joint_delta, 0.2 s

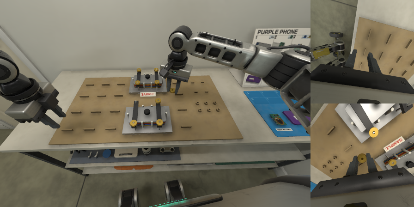R joints 77 35 -78 92 80 -95 -92, 478 -154 119, 0 0 -100, 54 84 0, 25. L joints 92 67 -96 118 88 -86 -47, 383 278 133, 1 0 -100, 99 -14 1, 33. Torso joints 365. Base. Head -10 50. Camera 116 -13 474, 63 -11 -77, -17 -99 0

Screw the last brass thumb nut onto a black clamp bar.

R509425487479497497335475 B500500500
